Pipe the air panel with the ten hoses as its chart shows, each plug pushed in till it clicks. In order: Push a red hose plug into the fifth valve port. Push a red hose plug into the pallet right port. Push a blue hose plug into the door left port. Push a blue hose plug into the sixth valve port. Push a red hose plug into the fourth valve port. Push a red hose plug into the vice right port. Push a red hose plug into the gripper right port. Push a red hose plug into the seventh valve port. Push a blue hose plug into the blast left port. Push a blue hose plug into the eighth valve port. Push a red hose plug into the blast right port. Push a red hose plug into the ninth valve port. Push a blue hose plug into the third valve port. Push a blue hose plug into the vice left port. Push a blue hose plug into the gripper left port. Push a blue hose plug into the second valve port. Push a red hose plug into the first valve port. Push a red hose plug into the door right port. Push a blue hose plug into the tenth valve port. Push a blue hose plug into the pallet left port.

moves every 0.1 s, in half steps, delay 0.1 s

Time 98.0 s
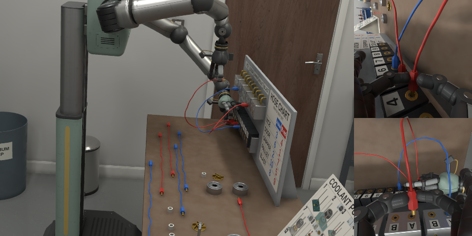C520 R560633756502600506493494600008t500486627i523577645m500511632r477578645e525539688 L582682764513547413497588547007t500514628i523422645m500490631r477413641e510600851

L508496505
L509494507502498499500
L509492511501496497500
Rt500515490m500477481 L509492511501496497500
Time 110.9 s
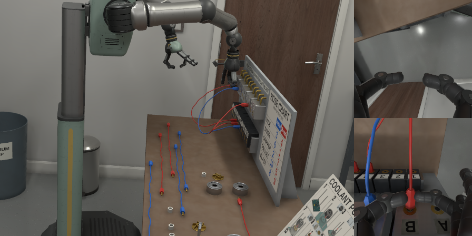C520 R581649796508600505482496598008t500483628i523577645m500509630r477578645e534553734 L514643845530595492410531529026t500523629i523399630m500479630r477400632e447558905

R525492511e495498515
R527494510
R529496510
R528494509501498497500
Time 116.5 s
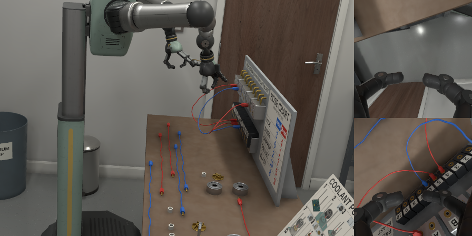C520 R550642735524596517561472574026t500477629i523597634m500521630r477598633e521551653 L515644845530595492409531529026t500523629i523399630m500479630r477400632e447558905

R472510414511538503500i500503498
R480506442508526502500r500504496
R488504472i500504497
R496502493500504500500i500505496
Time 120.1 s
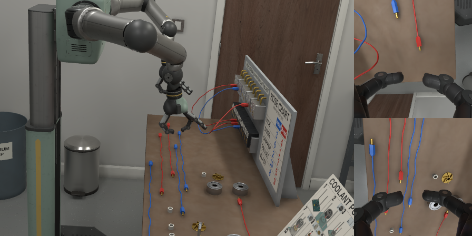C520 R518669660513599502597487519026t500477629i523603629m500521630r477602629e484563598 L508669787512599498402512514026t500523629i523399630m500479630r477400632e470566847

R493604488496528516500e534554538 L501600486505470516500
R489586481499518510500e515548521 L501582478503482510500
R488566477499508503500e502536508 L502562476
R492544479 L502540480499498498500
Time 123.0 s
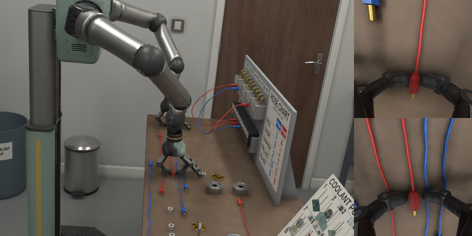C520 R517704653505600499600495507018t500484628i523603629m500520629r477602629e487581604 L510703780504600502400504493009t500517627i523401633m500490628r477402633e482586832

Lt500483491i500507506m500522486r500507505
Rt500502500 Li500507506m500521488
Rt500502500 Li500507505r500507505
Rt500502500 Li500507505m500522487
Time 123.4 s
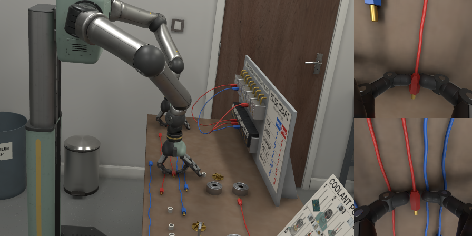C520 R517704653505600499600495507016t500486628i523603629m500520629r477602629e487581604 L510703780505600502400505493008t500516628i523404635m500491628r477405636e482585832

Rt500502500
Rt500502500 Lt500484489m500522486r500507504
Rt500502500
Rt500502500
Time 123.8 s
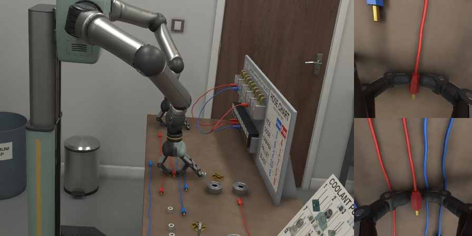C520 R517704653505600499600495507015t500488628i523603629m500520629r477602629e487581604 L511702780506600502400506493008t500516628i523407637m500491628r477408637e482585832

Rt500502500 Lr500507504
hold
Rt500500499m500497500
R497504499t500506495i500497503m500486494r500497503
Rt500511492i500494505m500480489r500494505
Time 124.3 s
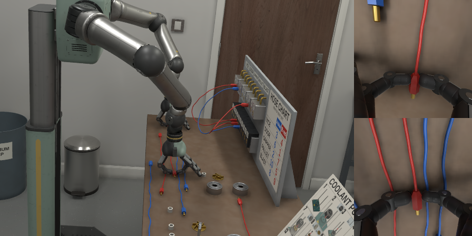C520 R517704653505600499600495507012t500489628i523602630m500518629r477602629e487581604 L511702780506600502400506493008t500516628i523407637m500491628r477409637e482585833

R497502499t500509495i500494505m500485493r500494505
Rt500506497i500494505m500489496r500494505
R497502499t500504498i500495504m500493498r500494505
R497504499t500501500i500497502m500497500r500494504 Lm500522487r500507504
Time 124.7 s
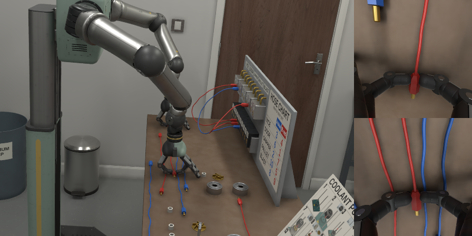C520 R517704653505600499600495507010t500489627i523596635m500517628r477595635e487581604 L511702780506600502400506493008t500516628i523407637m500491628r477409638e482585833

Ri500501499m500498500r500498501
Rr500500499 L492508502
Ri500499500r500501499
L492506502
Ri500499500r500501499
hold
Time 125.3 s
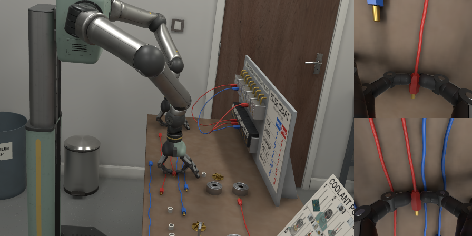C520 R517704653505600499600495507011t500489627i523595635m500517628r477595635e487581604 L511702780506600502400506493008t500516628i523407637m500491628r477409638e482585833

Lt500483488m500521488
hold
hold
Ri500501500r500501500
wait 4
R498500501t500501500m500498501
R497502499t500496501i500503498m500500502r500503498
R496504498t500491502i500505496m500503502r500505496
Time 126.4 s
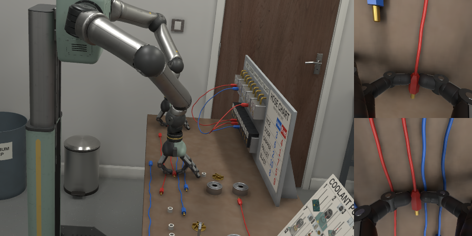C520 R517704653505600499600495507011t500488628i523597634m500517628r477597634e487581604 L511703780506600502400506493008t500516628i523407637m500491629r477409638e482585833

Rt500489502i500506495m500504502r500505495
Rt500489502m500505502
Rt500490502i500502498m500505503r500504497
Rt500492502m500506503r500502498
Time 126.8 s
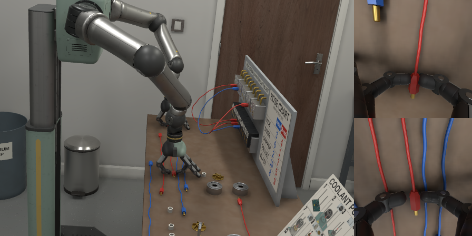C520 R517704653505600499600495507021t500479628i523602630m500518629r477599632e487581604 L511702780506600502400506493008t500516628i523407637m500491629r477409638e482585833

Rt500493502r500504496
R497504499m500506504r500502498
Rt500495502m500506504
Rm500506504
Rm500507504
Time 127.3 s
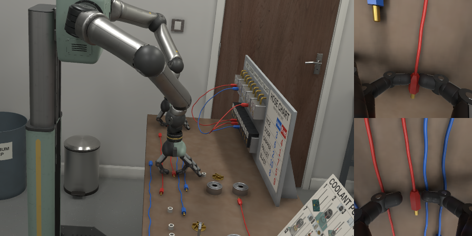C520 R517704653505600499600495507027t500475628i523602629m500519629r477603629e487581604 L511702780506600502400506493008t500516628i523407637m500490629r477409638e482585833

R497502499t500498502 Lt500483487m500521489
R497498499m500507504
R499488498t500499502
R499474498498500501500t500500502
R497464499t500503500m500501500
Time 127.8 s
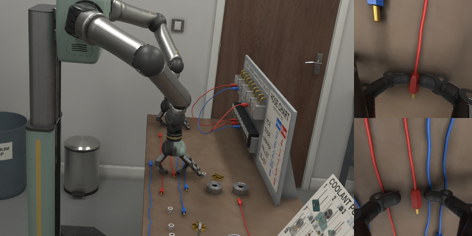C520 R517702652505600499600495507034t500473630i523602629m500525633r477603629e487580603 L511703780506600502400506493008t500515627i523407637m500490629r477409638e481585833

R496460500m500496498
R497468499t500503499
R497482499t500502499m500496498
hold
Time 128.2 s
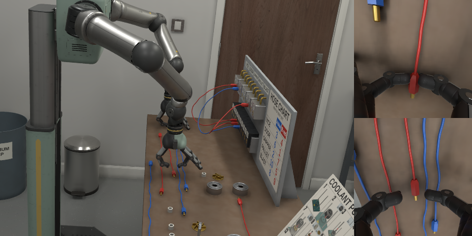C520 R516695652504600498600496507029t500476630i523602629m500523631r477603629e486577601 L511703780506600502400507493008t500515627i523407637m500490630r477409638e481585833

hold
hold
hold
R498498501500498500500
hold
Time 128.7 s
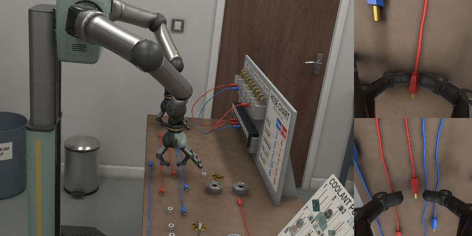C520 R516695652504600498600496507027t500477629i523602629m500521631r477603629e486577601 L511703780506600502400507493008t500515627i523407637m500490630r477409638e481585833

R499506503500500500500
R501514502
R504522502500502500500
R505526504
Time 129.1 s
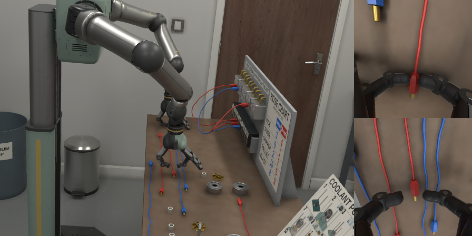C520 R517698652504600498600496507027t500477629i523602629m500521631r477603629e486578602 L511703780506600502400507493008t500515627i523407637m500490630r477409638e481585833

R502528503
R501526502
R500524500
R500520500t500499500m500499500
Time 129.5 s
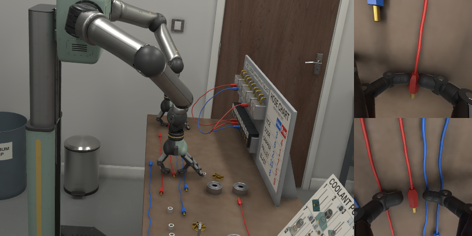C520 R518704653504600498600496507026t500477629i523602629m500521630r477603629e487582604 L511703780506600502400507493008t500515627i523407637m500490630r477409638e481585833

R497514499t500503500m500496501
hold
R496508500m500502502
R495506499t500503501
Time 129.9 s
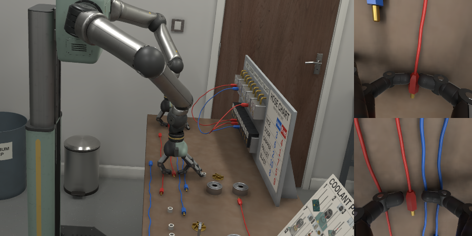C520 R518704653504600499600496506023t500479628i523602629m500519629r477603629e488582604 L511703780506600502400507493008t500515627i523407637m500490630r477409638e482585833

Rt500503501
Rt500503501
Rt500503501
R497506499t500503501
Rt500503500
